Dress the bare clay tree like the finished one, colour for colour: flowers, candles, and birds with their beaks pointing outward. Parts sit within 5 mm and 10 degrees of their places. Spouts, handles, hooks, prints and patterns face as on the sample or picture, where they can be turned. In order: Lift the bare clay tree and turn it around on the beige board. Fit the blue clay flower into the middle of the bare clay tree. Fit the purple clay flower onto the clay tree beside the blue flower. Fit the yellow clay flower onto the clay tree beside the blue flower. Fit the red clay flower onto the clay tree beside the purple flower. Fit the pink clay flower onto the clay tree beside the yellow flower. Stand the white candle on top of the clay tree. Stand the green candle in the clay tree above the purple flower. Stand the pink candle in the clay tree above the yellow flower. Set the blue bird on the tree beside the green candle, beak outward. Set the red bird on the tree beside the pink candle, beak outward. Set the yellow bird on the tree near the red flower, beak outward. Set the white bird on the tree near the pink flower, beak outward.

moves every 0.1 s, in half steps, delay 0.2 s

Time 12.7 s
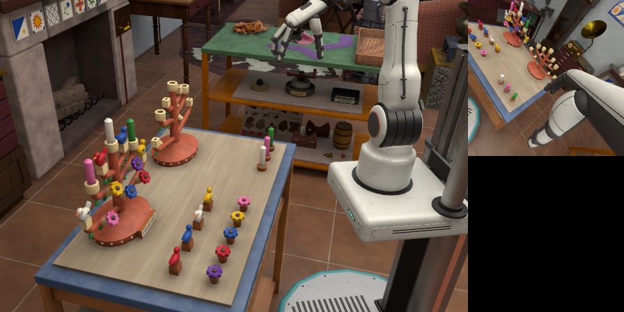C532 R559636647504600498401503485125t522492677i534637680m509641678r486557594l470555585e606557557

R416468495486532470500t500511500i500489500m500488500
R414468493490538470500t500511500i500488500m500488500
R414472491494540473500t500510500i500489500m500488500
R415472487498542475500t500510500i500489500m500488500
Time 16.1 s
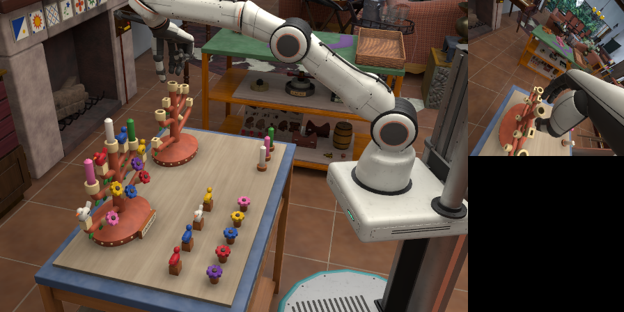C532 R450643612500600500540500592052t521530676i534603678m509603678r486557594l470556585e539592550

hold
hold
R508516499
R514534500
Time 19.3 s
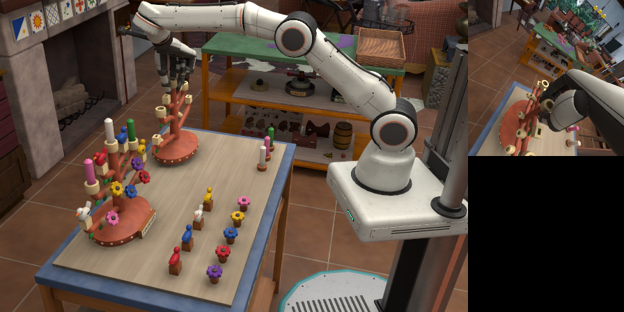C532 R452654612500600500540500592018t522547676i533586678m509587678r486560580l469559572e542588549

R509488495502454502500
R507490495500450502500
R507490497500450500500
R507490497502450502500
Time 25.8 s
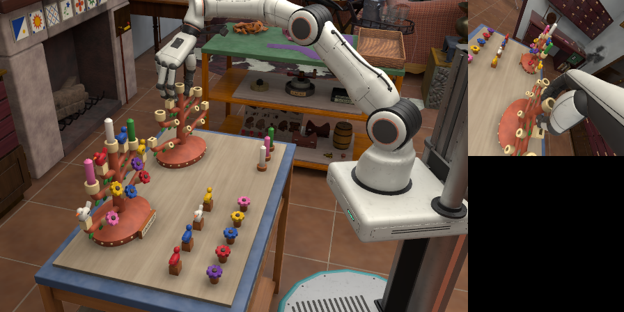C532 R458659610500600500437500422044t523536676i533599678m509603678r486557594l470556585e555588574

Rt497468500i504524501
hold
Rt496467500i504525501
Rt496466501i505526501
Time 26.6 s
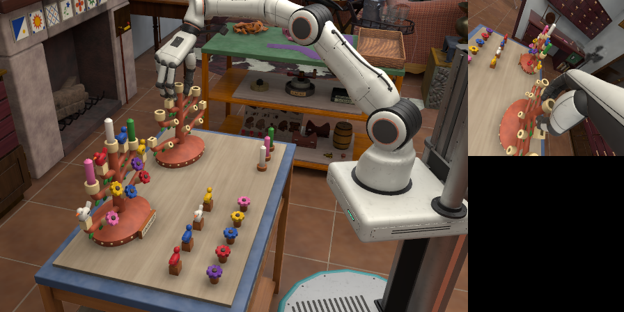C532 R458659610500600500437500423044t521535676i533599677m509603678r486557594l470556585e555588574

R503412492504500501500t502517496i499490498r500500496l501501496
R503394482508500501500t499484503i501509502m500506501r500500503l500500503
R501394454520500499500t498477503i501516502m500511501r500500503l500500503
R501418427533502493500t498478503i501513502
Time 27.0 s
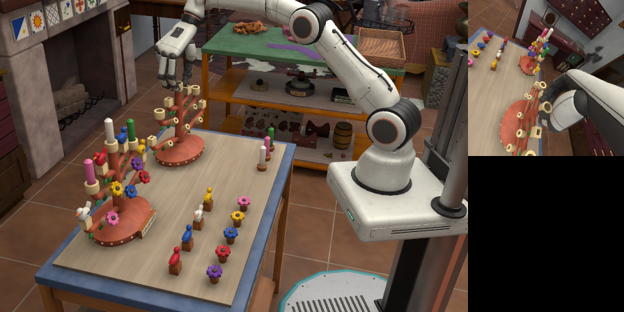C532 R458648610500600502437501423024t523547674i533591676m509595677r486557588l470556580e556587573

R498452407542502490500t500493500i500504500m500504500r500500502l500500502
R501476399548500491500t500502500i500499500m500499500
R504494395552498494500
R508508392551496498500t500502500
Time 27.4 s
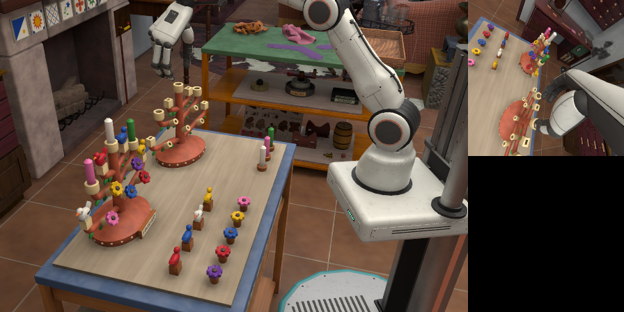C532 R458633593505595531437528428056t521527677i534604678m509605678r486557593l470556585e564569553

R512520395550492504500
R518532396549486509500
R521538400544480515500
R527546403537474520500
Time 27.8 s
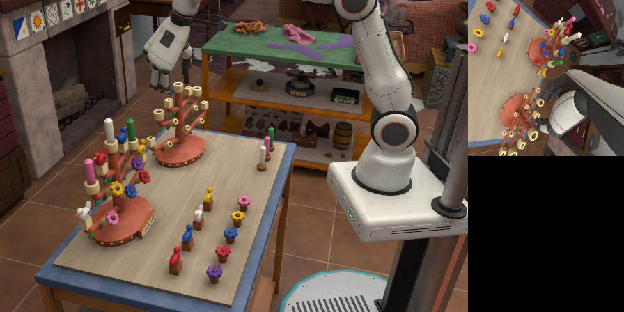C532 R460635576503579562439550439053t521529677i534604678m509604678r486557594l470556585e574561538

R530552409531468523500
R536560410524462526500
R540562411514458528500
R543564416504456527500
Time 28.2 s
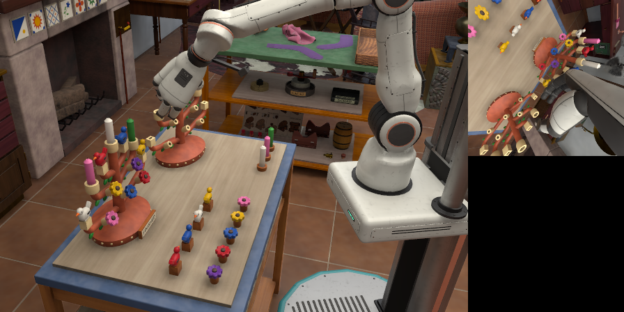C532 R464644556478557579442558442053t521529677i534604678m509604678r486557594l470556585e590554529

R544562426493456521500
R540556439488460514500
R526538461487474508500
R515526480490486502500
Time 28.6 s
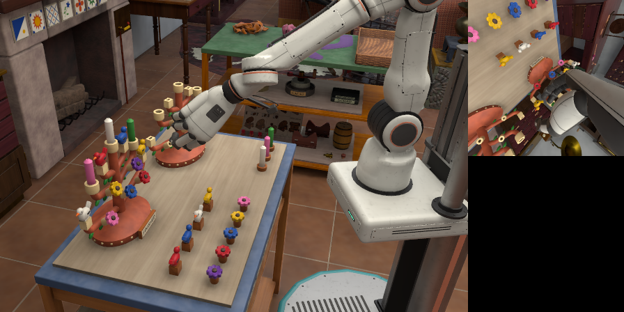C532 R472657536441548565455547424053t521529677i534604678m509604678r486557594l470556585e609552529

R505518491494494501500
R503516492496494501500
R508516489494494501500
R510514489494492499500
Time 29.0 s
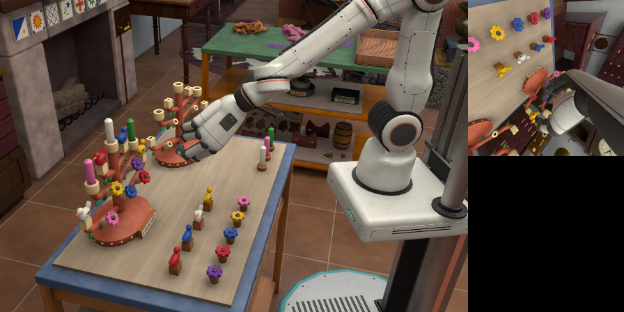C532 R474661532435550557461542418053t521529677i534604678m509604678r486557594l470556585e611552529

R510510489494492499500
R510512489492492497500
R510512489492492497500
R510512487492490497500
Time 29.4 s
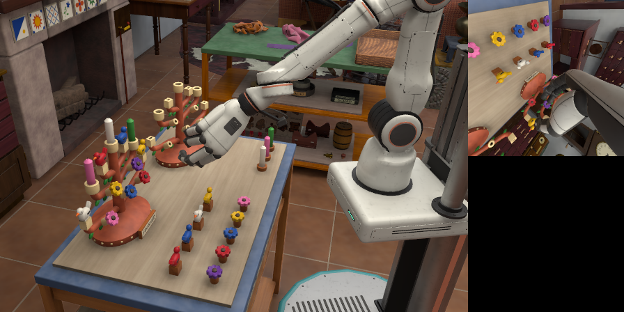C532 R476664529432552551465538415053t521529677i534604678m509604678r486557594l470556585e611552529

R516522474485482494500
R526536461477474488500
R531544456472468482500
R533544454470462473500
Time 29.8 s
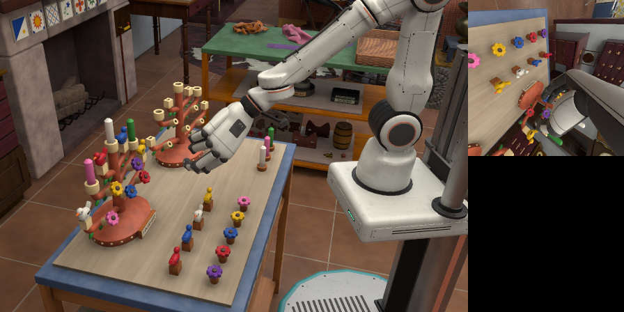C532 R479668524429559539475532408053t521529677i534604678m509604678r486557594l470556585e611552529

R531542456473460466500
R528540462478460460500
R524538463484456457500
R522536465492456456500
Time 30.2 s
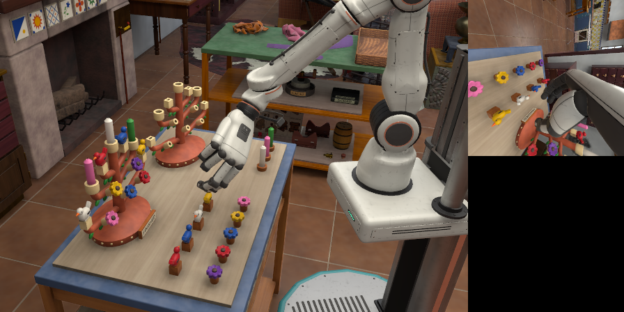C532 R486678512437577507507515401053t521529677i534604678m509604678r486557594l470556585e601553530

R517532466500454458500
R517530466508454461500
R518528464514454464500
R518528462517454466500
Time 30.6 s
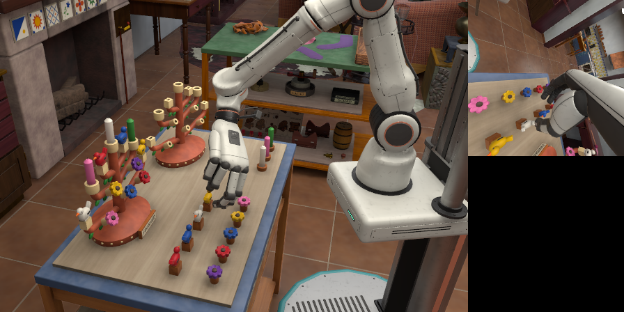C532 R493686504466593488542504409053t521529677i534604678m509604678r486557594l470556585e580558532

R520528461519456470500
R522528463518464476500
R521526467515474482500
R518522472508482487500
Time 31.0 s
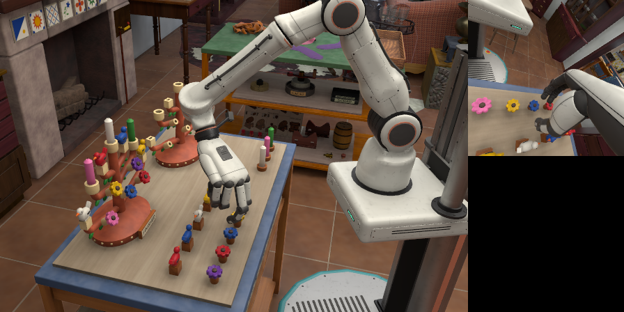C532 R499693496492600494570502429053t521529677i534604678m509604678r486557594l470556585e563566527

R513514484503490494500
R507504495
R504500499500500500500
hold
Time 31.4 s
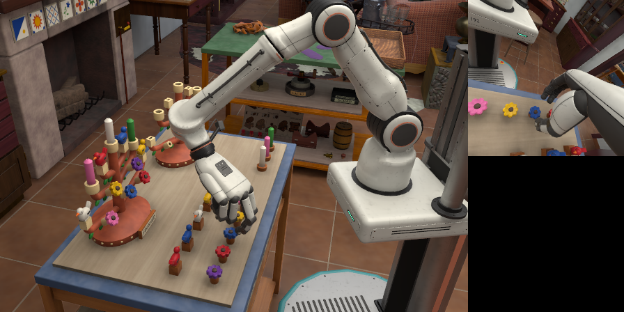C532 R502697492500600500578500438053t521529677i534604678m509604678r486557594l470556585e556571521

hold
R501506504
R503518507
R505530507
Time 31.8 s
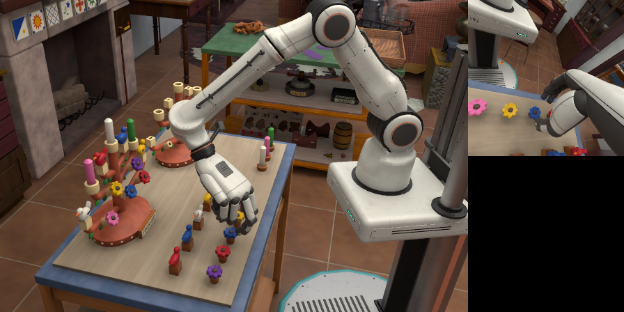C532 R503697492500600500578500438053t521529677i534604678m509604678r486557594l470556585e556571520

R505538507i500499500
R503536507500502500500
R502524502t501507499i500496499m500497499r499501499l500500499
R502514500t500502500i500497500m500497500r499500500l501500500
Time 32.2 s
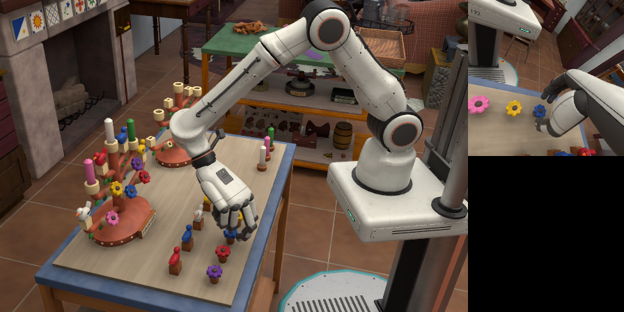C532 R503705493500600500578500437053t521529677i534603678m509604678r486557594l470556585e553574521

R502506500t500506500i500492500m500493500
R502502502t500509500i500489500m500489500r500500501
Rt500510500i500489500m500488500
Rt500498500i500495500m500496500
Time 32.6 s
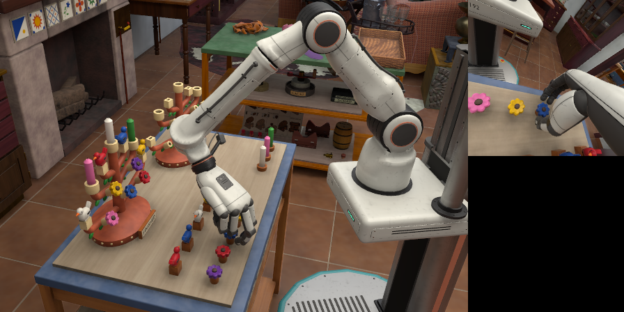C532 R503708493500600500578500437037t522536676i534594678m509596678r486557594l470556585e551575521

Rt500501500i500499500
Rt501512497i499495498m500496498r500500497l500500498
Rt502523494i498491497m500492496r500500496l500500496
Rt502518495i499492497m500493497r500500496l501500496
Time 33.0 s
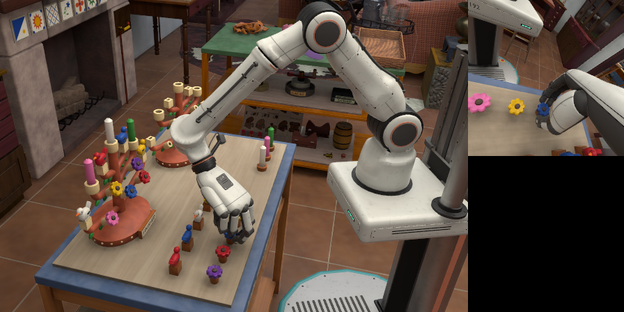C532 R503708493500600500578500437032t521537677i534590678m509591678r486557593l470556584e551575521

R500498502i499491498m500493498r500500496l501501496
Rr500500496l501501496
Rt502517496m499492497r500501496
Ri498490497m499491497r500501496l500501497
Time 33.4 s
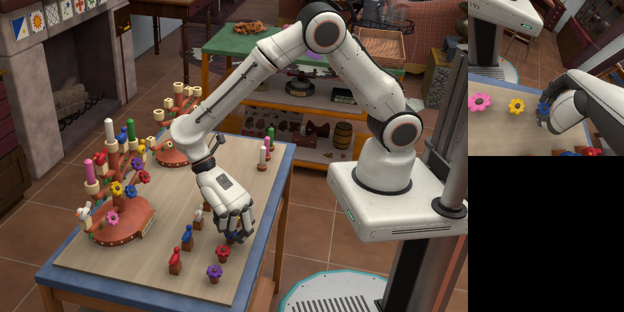C532 R503708493500600500578500437030t521539676i534590678m509591678r486557587l470557579e551575521

Rt502518496r500501496l500501497
R502494500r500501496l500501497
R502476500l500501497
R502454502r499502498
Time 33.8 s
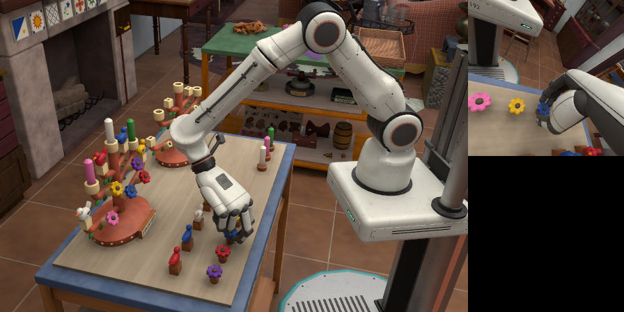C532 R503707493500600500578500437030t521539676i534590678m508591678r486558582l469558575e551575521

R500428510502500502500
R499412522503502507500t502520495i498490497r499502499l500501499
R496412550504504515500t502522494i498488496m500490496r500502499
R494426578507506521500t502524493i498487496m500489496r500502499
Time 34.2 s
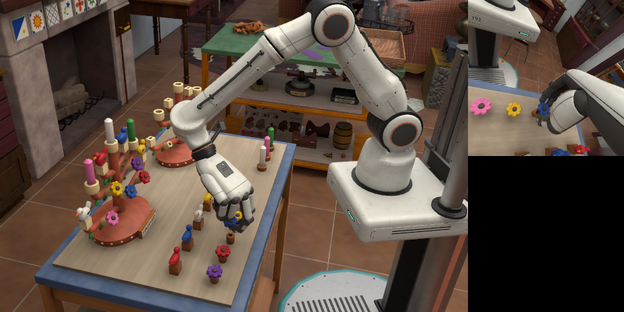C532 R502696495498600501577502437030t521539676i534590678m508591678r486559580l469559573e556571521

R491440598510510526500
R492454608512510528500
R491470610512510530500
R491478614512510530500
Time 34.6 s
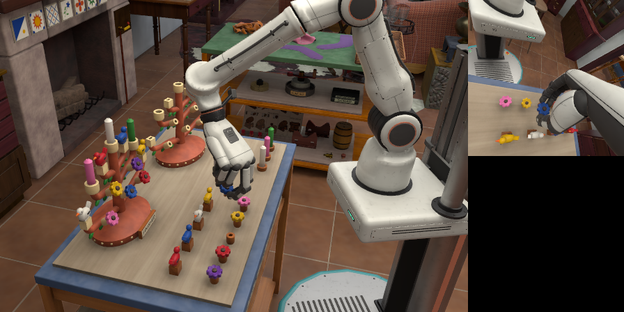C532 R499681512482598507572518433029t521539676i534590678m509591677r486561580l469560572e572561527

R491486614512510528500
R488492618512510530500
R487500615512510530500
R487504615514510528500
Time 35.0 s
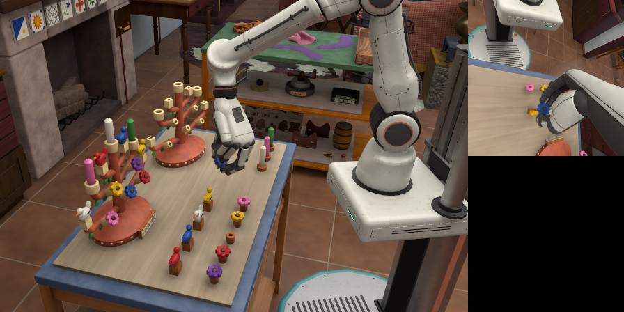C532 R495677537462591515561537430029t521539676i534590678m509591678r486561580l469560572e585556532

R483506615514510528500
R479508612512508528500
R477512614512508528500
R475514612512510528500
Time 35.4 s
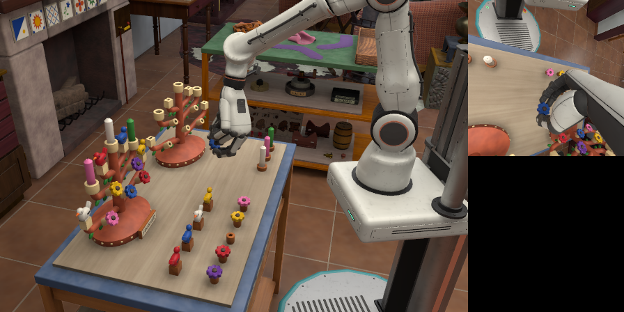C532 R490677562444580524546554429029t521539676i534590678m509591678r486561580l469560572e591555535

R472514607512510528500
R468514602513510524500
R466514590509508520500
R469512570506504513500
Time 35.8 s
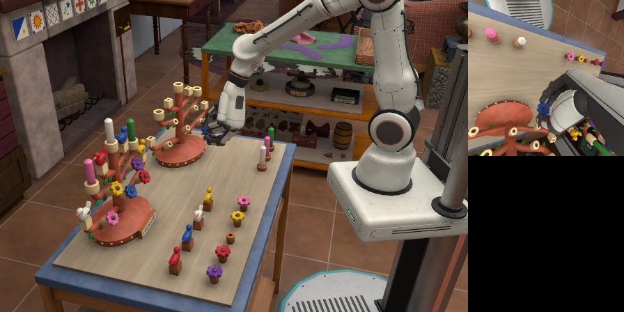C532 R483679586432565533529566431029t521539676i534590678m509591678r486561580l469560572e589556541

R476508549505502507500
R481506532
R490504513502502502500
hold
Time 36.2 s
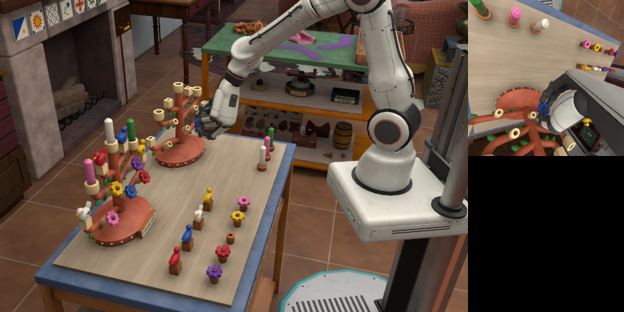C532 R476681600428558537522570432029t521539676i534590678m509591678r486561580l469560572e583559547

R502498498
hold
hold
hold
hold
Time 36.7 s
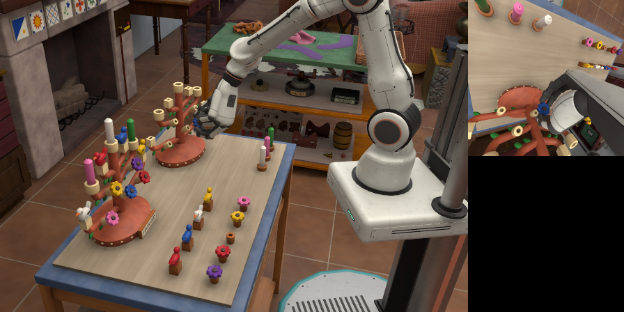C532 R475682601428558538521571432029t521539676i534590678m509591678r486561580l469560572e582559548

R501500496
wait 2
R502498500
R500500502
R497502504
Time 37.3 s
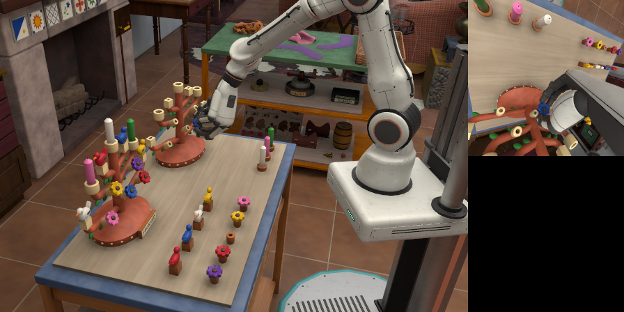C532 R475682600428558538521571432029t521539676i534590678m509591678r486561580l469560572e582559548

R495506503498502500500
R493506503
R493504505500502500500
R493504505500502500500
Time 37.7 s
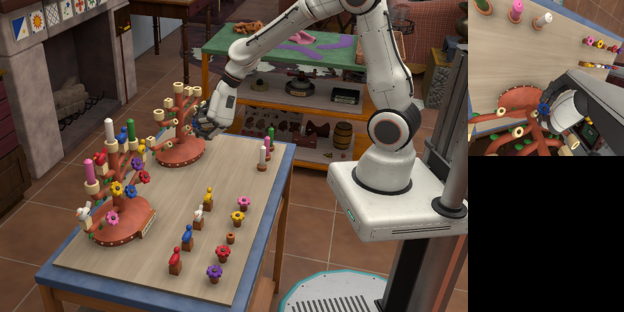C532 R474683601428558538520570432029t521539676i534590678m509591678r486561580l469560572e580560549

R495506503
R493506503500502500500
R493504503
R493504503
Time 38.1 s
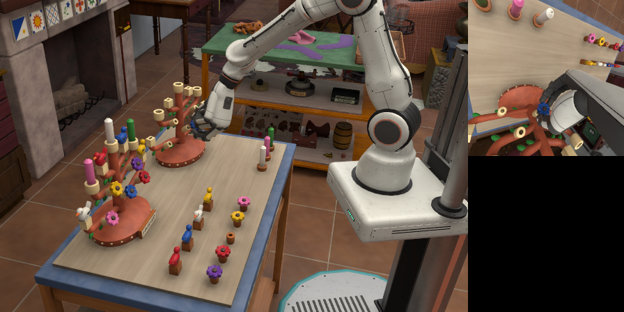C532 R473685602429558539520570431029t521539676i534590678m509591678r486561580l469560572e578561550

R493504505500500500500
R493506505
R493506503
R493504503t504524494
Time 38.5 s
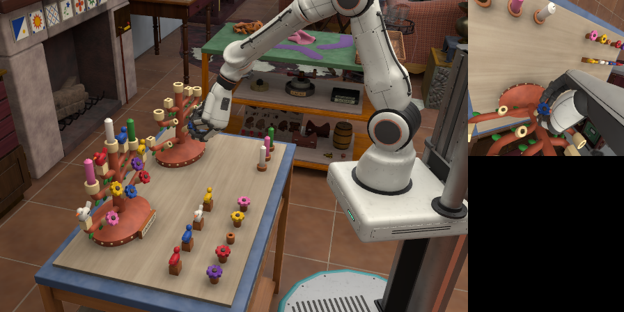C532 R471686603429558539520570431029t521539676i534590678m509591677r486561580l469560572e577562551

R493506505
R493506505
R493506503
R493506503
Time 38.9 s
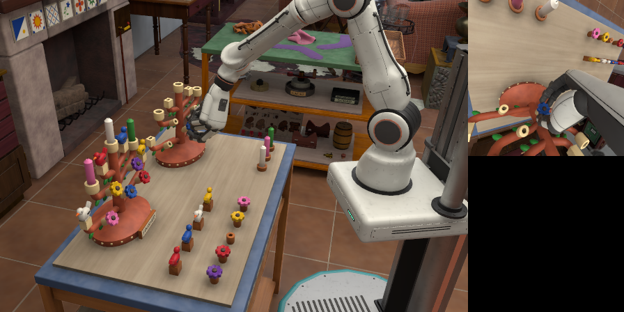C532 R469688605429558539520570431029t522539676i534590678m509590677r486561580l469560572e574564553

R495504503
R502498500
hold
hold
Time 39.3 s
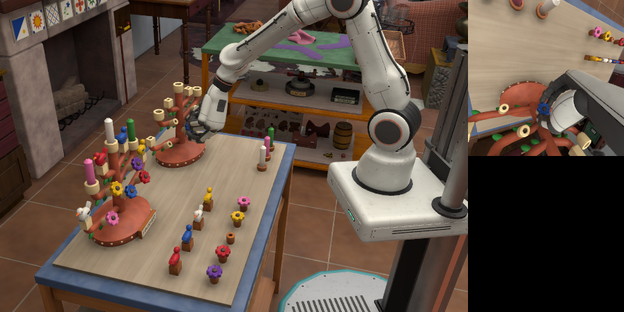C532 R468688605429558539520570431029t522539677i534590678m509590677r486561580l469560572e573564553

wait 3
Rt502519495i498490497m500492497
R500500498t501507498i499496499m500497499
Rt500499500i500501500m500501500
Rt500499500
